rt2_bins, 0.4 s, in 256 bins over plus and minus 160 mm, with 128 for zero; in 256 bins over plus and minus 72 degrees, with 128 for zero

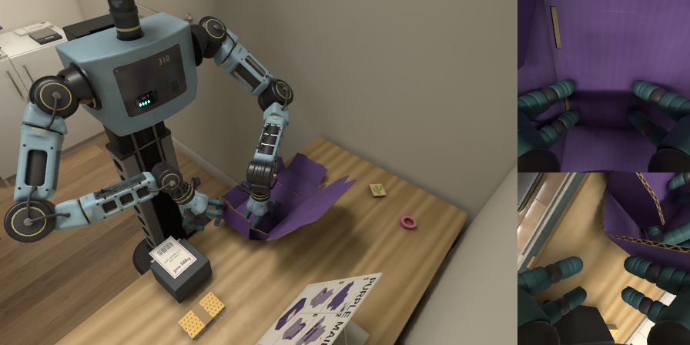R 357 -53 61, 35 29 -89, 68 57 45, 36, tips 19 -26 111, 19 26 111, -19 26 110, -19 -26 111. L 433 80 7, 0 0 -100, -4 100 0, 56, tips 19 36 119, 19 -36 119, -19 -35 119, -19 36 119. Base. Camera 864 -390 865, -49 52 -70, 73 68 0

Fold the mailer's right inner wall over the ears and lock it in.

0 128 128 128 128 128 128 172 128 128 128 128 128 128 128 128 128 128 128 128 130 140 179 128 129 126 190 128 123 125 128 137 124 128 136 124 128 121 125 128 128 128
